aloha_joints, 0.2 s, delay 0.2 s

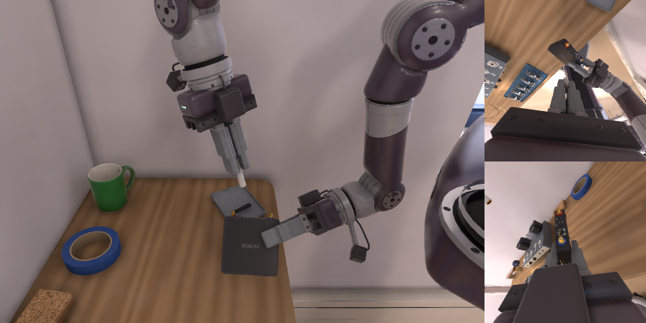R joints -38 52 68 69 -20 -80 40, 354 136 116, 49 81 -33, 51 -57 -65, 25. L joints 3 41 -4 111 6 50 160, 393 185 281, -31 -10 -95, -20 -97 17, 8. Torso joints 853. Camera 101 486 553, 57 -61 -54, -72 -69 3
[0.044, 0.711, -0.076, 1.942, 0.111, 0.881, 2.790, 0.08, -0.667, 0.916, 1.189, 1.210, -0.344, -1.401, 0.692, 0.26, 0.853]

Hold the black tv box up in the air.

[-0.092, 0.716, -0.077, 1.915, -0.050, 0.921, 2.762, 0.00, -0.759, 0.756, 1.144, 1.316, -0.287, -1.180, 0.475, 0.16, 0.853]
